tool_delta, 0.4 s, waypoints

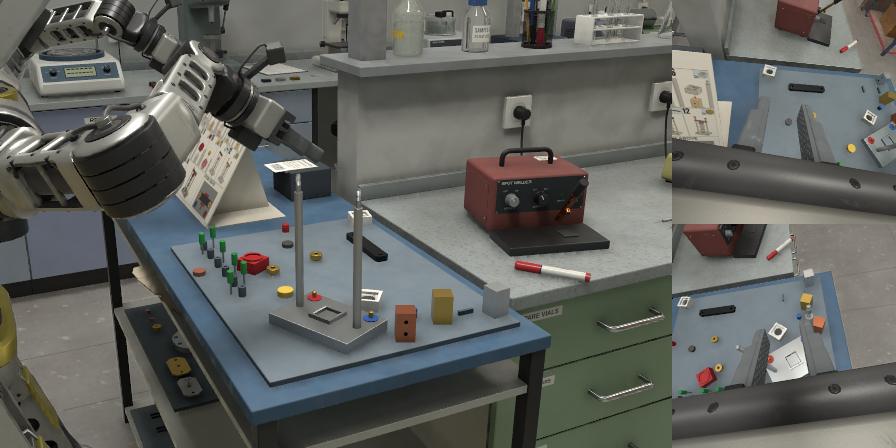R -42 286 1092, 68 61 41, 51 1 -86, 33. L -242 251 1517, 79 57 22, 26 0 -96, 30. Base. Camera 607, 0 34 94, 100 0 0

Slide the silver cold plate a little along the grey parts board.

R382434566475491520500 L500500500 B500500500
